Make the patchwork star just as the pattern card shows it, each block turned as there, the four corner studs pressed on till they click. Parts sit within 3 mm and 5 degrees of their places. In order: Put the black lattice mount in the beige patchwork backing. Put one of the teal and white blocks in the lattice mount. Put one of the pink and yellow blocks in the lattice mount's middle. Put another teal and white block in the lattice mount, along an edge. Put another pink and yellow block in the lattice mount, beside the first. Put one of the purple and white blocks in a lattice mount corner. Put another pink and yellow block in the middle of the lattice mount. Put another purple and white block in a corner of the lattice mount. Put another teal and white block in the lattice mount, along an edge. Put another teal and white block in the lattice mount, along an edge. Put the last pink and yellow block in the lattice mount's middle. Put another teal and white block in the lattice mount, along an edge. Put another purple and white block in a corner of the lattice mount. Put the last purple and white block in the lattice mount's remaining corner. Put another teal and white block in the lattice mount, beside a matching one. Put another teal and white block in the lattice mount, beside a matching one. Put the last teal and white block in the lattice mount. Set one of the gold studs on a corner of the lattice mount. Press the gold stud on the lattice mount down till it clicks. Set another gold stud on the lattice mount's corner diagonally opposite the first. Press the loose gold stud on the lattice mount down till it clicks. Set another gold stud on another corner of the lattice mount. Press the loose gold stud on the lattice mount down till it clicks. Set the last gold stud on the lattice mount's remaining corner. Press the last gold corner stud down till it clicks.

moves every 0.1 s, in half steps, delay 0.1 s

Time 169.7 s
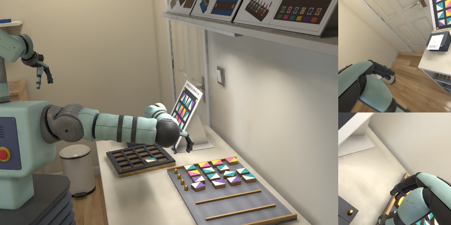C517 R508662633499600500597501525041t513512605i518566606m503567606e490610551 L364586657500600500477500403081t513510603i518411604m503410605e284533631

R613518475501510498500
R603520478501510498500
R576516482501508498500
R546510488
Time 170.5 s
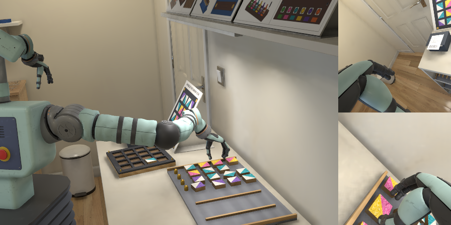C517 R537667627499600501599500516041t513512605i518566606m503567606e490613552 L364586657500600500477500403081t513510603i518411604m503410605e284533631

hold
hold
R498508499t500498500i500502500m500501500
R497518501499500497500
R497520501
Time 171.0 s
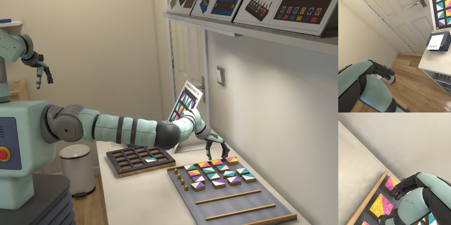C517 R537669627500600500599500516043t513512605i518567606m503567606e489614553 L364586657500600500477499403081t513510603i518411604m503410605e284533631

R496518499
R497510497
hold
hold
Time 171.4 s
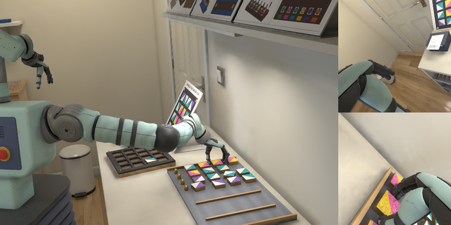C517 R537673627500600500599500516044t513511605i518568606m503567606e489616553 L364586658500600500477499403081t513510603i518411604m503410605e284533631

hold
Rt500505500i500495500m500494500
hold
Rt500505500i500495500m500494500
Rt500500499i500494500m500499500
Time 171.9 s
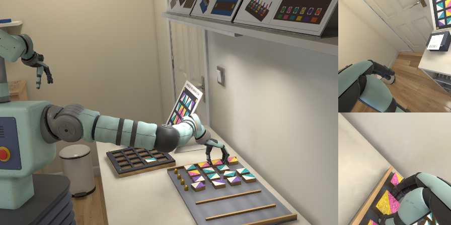C517 R537673627501600500599499516038t513514605i518564606m503563606e489616553 L364586657500600500477499403081t513510603i518411604m503410605e284533631

Rt500505499i500496499m500498499
Rt500511498i500494498m500496498
Rt501517497i499493498m500495498
hold
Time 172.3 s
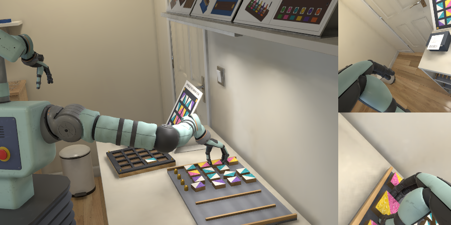C517 R537673627501600500599499516036t513514604i518562605m503562605e489616553 L364586657500600500477499403081t513510603i518411604m503410605e284533631

R498488499t501515498i500492499
R498474499i500492499
R492464499500498500500t501514498
R480462503499490502500
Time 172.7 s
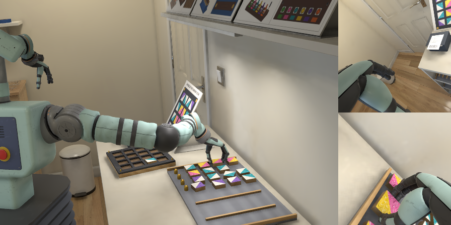C517 R537670627501600500599499516035t513515604i518563605m503563605e489614552 L364586658500600500477499403081t513510603i518411604m503410605e284533631

R458464508499478502500
R435468513500464500500
R418474518500452500500
R410480521500446500500
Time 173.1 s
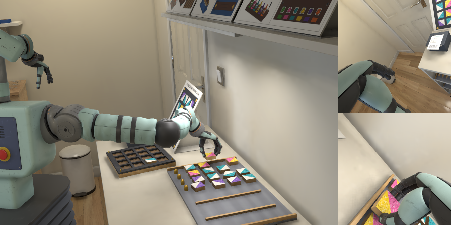C517 R526663630501600500593499536035t513515604i518563605m503563605e490607547 L364586657500600500477499403081t513510603i518411604m503410605e284533631

R406486522501446503500
R406490522499446502500
R406492522499444502500
R406496522501444503500
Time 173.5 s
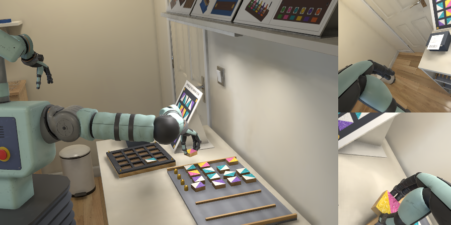C517 R506661635501600499571500571035t513515604i518563605m503563605e490605544 L364586657500600500477499403081t513510603i518411604m503410605e284533631

R406498522501444503500
R406498522499446502500
R405500523500446500500
R405502523502444501500
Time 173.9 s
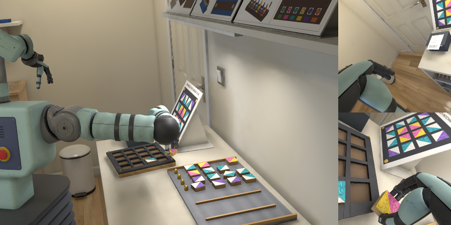C517 R486661640501600499536500593035t513515604i518563605m503563605e490607546 L364586657500600500477499403081t513510603i518411604m503410605e284533631

R406504522501444503500
R406506522501444503500
R407506524501446503500
R410508523499448502500e492546544
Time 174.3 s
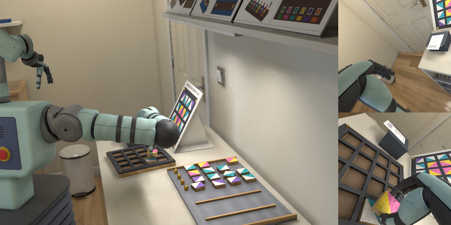C517 R465663645501600500494500600035t513515604i518563605m503563605e489613553 L364586657500600500477500403081t513510603i518411604m503410605e284533631

R424508518500456500500
R448506512502470501500
R470502506501482503500
hold
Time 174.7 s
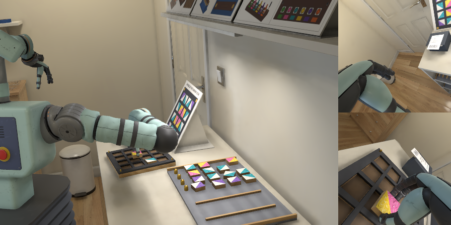C517 R452666649500600500467500594035t513515604i518563605m503563605e488620559 L364586658500600500477499403081t513510603i518411604m503410605e284533631

hold
hold
hold
R497506501500498500500
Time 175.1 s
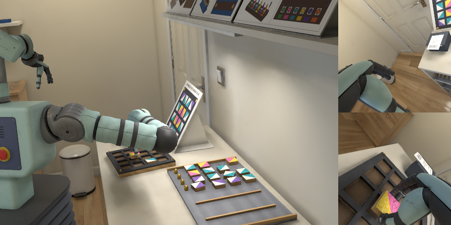C517 R451666649500600500465500594035t513515604i518563605m503563605e488620559 L364586657500600500477500403081t513510603i518411604m503410605e284533631

R497514501
R496516500501498498500
R496516499
R499510497
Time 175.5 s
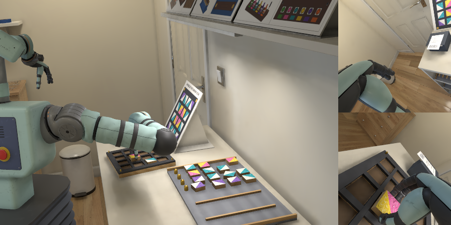C517 R451670649500600500464500593035t513515604i518563605m503563605e487622560 L364586658500600500477499403081t513510603i518411604m503410605e284533631

R499506497
hold
hold
hold
R497496501
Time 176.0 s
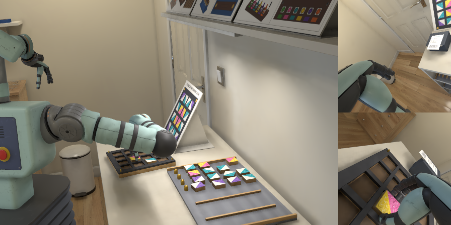C517 R451671649500600500464500593035t513515604i518563605m503563605e487623559 L364586657500600500477499403081t513510603i518411604m503410605e284533631

hold
hold
hold
Rt500507499i500496499m500498500
Rt499500500i500499500m500499500
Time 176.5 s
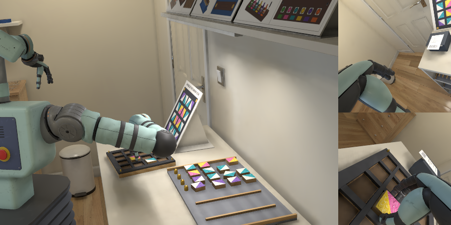C517 R451671649500600500464500593036t513515604i518563605m503563605e487623560 L364586657500600500477499403081t513510603i518411604m503410605e284533631

Rt500499500i500501500m500501500
Rt500499500i500502500m500502500
Rt500499500i500503500m500503500
Rt500499500i500502500
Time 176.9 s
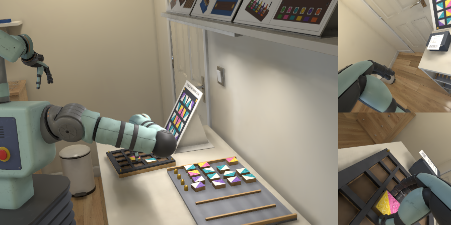C517 R451671649500600500464500593040t512513605i518565605m503565605e487623560 L364586657500600500477499403081t513510603i518411604m503410605e284533631

R498490499
R498478499
R501470496499502502500
R507470494499506502500
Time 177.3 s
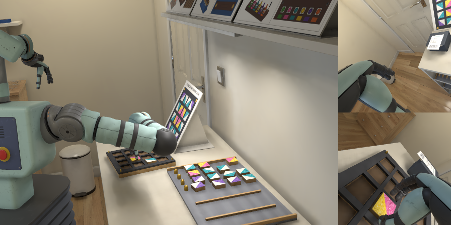C517 R451667649500600500464500593042t512512605i518566605m503566605e487621560 L364586658500600500477499403081t513510603i518411604m503410605e284533631

R524472488500514500500
R550472476498528499500
R572474468500540500500
R589482464500550500500e506456446
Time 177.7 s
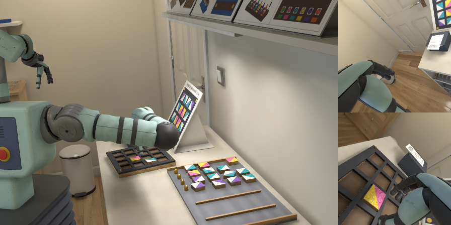C517 R462662645499600500484500599042t512512605i518566605m503566605e490612552 L364586658500600500477499403081t513510603i518411604m503410605e284533631

R595490459500554500500
R597494460499554497500
R599496461499554497500
R599496461500554500500
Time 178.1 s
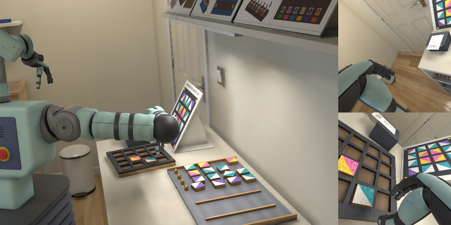C517 R484661636499600500525500597042t512512605i518566605m503566605e490602542 L364586657500600500477499403081t513510603i518411604m503410605e284533631

R598500458500556500500
R598502458499556497500
R599504459499554497500e497506486
R600506457499554497500
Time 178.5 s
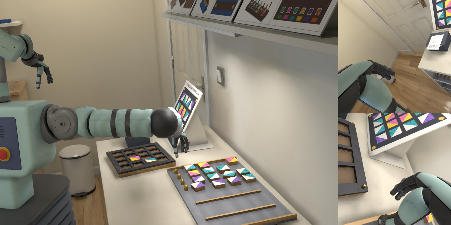C517 R506662628498600500562501579042t512512605i518566605m503566605e489598537 L364586657500600500477499403081t513510603i518411604m503410605e284533631

R600508457499556497500
R598512458499556497500
R595512459499554497500
R592514461499552497500
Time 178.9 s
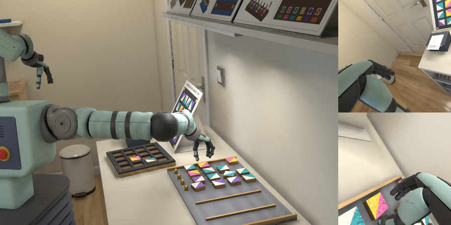C517 R528665619499600500588501547042t512512605i518566605m503566605e489601538 L364586657500600500477499403081t513510603i518411604m503410605e284533631

R577512467499544497500
R552508477499530497500
R527504487501518498500
R507500492
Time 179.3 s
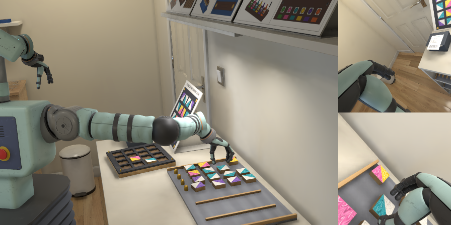C517 R541667614499600501597501524042t512512605i518566605m503566605e489605541 L364586658500600500477499403081t513510603i518411604m503410605e284533631

hold
hold
hold
R500508500498500499500t500499500i500502500m500502500
